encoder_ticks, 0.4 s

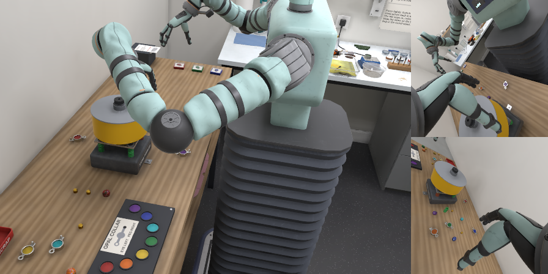R joints 27 58 -7 132 99 -106 55, 398 -237 302, 0 0 -100, 87 50 0, 81, tips 13 -10 103, 18 89 104, 3 90 105. L joints 51 54 -32 105 142 -110 -18, 398 165 300, 0 0 -100, 34 94 0, 81, tips 13 10 103, 18 -89 104, 3 -90 105. Torso joints 343. Base. Camera 99 1081 822, 10 -82 -57, -98 -17 7
2354,2711,1964,3547,3169,841,2675,81,13,-10,103,18,89,104,3,90,105,2634,2661,1685,3244,3667,791,1844,81,13,10,103,18,-89,104,3,-90,105,343,0,0,2048

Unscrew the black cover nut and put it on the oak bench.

2354,2710,1964,3544,3169,842,2673,81,13,-10,103,18,89,104,3,90,105,2763,2525,1577,3022,3725,633,1699,62,13,-4,105,18,-75,106,3,-76,105,343,0,0,2048
